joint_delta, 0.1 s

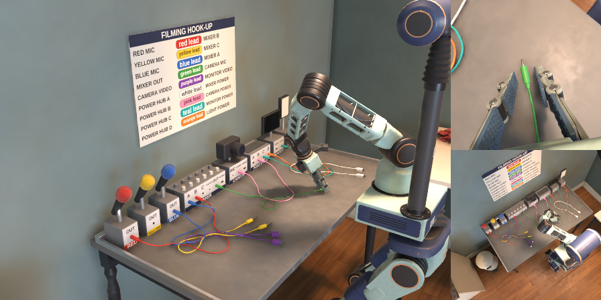R joints -46 52 -54 124 23 38 99, 350 -116 25, -25 -43 -87, -87 50 0, 32. Torso joints 333. Base. Camera -370 1453 899, 57 -73 -39, -79 -61 -3

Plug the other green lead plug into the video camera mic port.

R500500501502500498500490 B500500500
